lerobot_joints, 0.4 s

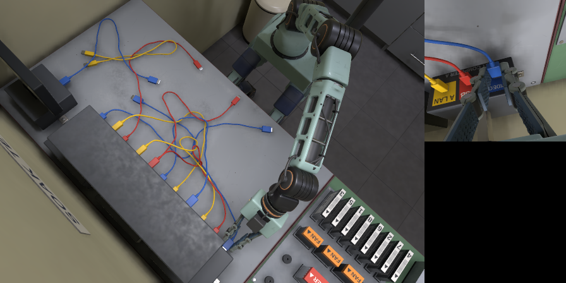R joints -37 45 -11 62 -13 44 38, 721 326 875, 57 0 -82, 0 100 0, 19. Torso joints 163. Base. Camera 851 229 1786, -31 -15 -94, -69 71 12
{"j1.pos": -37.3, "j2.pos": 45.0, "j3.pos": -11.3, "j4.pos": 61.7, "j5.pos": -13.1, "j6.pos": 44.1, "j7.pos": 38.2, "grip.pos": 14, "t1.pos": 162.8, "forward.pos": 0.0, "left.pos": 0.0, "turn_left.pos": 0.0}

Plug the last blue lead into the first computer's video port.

{"j1.pos": -36.5, "j2.pos": 47.7, "j3.pos": -11.7, "j4.pos": 58.1, "j5.pos": -13.5, "j6.pos": 43.3, "j7.pos": 38.1, "grip.pos": 0, "t1.pos": 162.8, "forward.pos": 0.0, "left.pos": 0.0, "turn_left.pos": 0.0}
